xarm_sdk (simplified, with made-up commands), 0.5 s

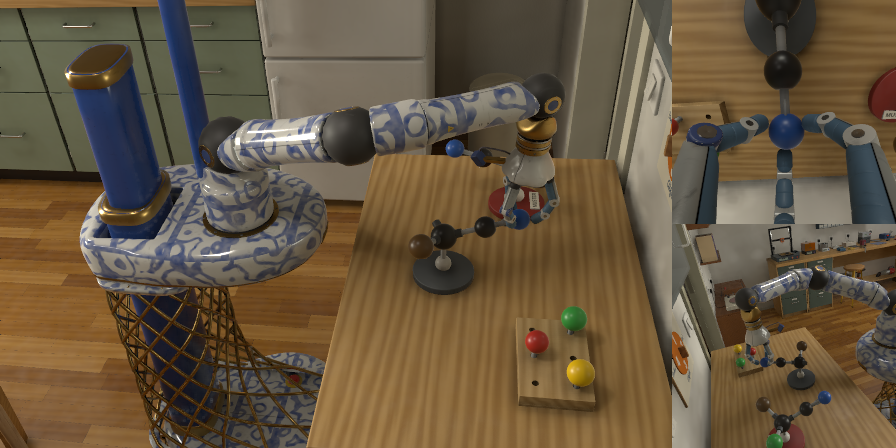R 623 -34 162, -7 1 -100, 55 84 -3, 40, tips 0 -27 145, 24 16 147, -24 15 146. Base. Camera 531 -1167 1001, -18 78 -60, 98 17 -7
arm.set_servo_cartesian([622.7, -33.7, 162.0, -178.4, -3.6, 146.8])
arm.set_gripper_position(239)
arm.move_thumb(0.0, -26.7, 145.4)
arm.move_index(24.2, 15.7, 146.5)
arm.move_middle(-24.3, 14.9, 145.6)
base.move(0.0, 0.0, 0.0)

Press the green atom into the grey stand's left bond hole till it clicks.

arm.set_servo_cartesian([656.4, -88.4, 211.1, -167.7, 9.2, 155.1])
arm.set_gripper_position(326)
arm.move_thumb(0.0, -35.0, 146.3)
arm.move_index(31.0, 18.2, 146.4)
arm.move_middle(-30.0, 18.1, 146.3)
base.move(-0.1, 0.0, 0.0)
